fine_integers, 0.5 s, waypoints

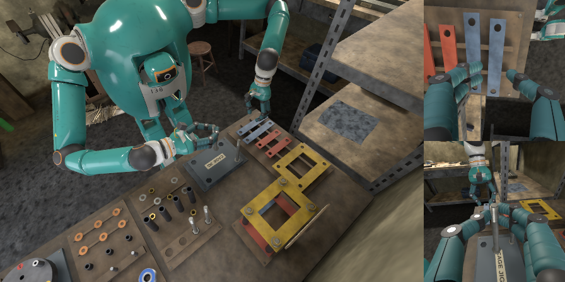R 444 -2 192, 7 98 -19, 100 -8 0, 6, tips 0 -12 146, 12 11 146, -12 12 147. L 413 239 79, 4 -14 -99, -100 0 -4, 36, tips 0 27 146, 12 -26 147, -12 -26 147. Base. Camera 794 -251 705, -49 34 -80, 62 79 -5
44397,-223,19242,-14081,-13012,-11617,625,0,-1176,14558,1151,1135,14631,-1152,1182,14696,41307,23922,7883,21681,-21656,2014,3572,0,2701,14556,1151,-2581,14657,-1151,-2582,14657,0,0,0

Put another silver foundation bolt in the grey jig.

42469,5879,14277,-13586,-13439,-11126,0,0,-116,14166,1152,450,14357,-1151,323,14389,41306,23931,7876,21677,-21651,2024,3563,0,2670,14475,1151,-2610,14693,-1152,-2611,14693,1,1,0
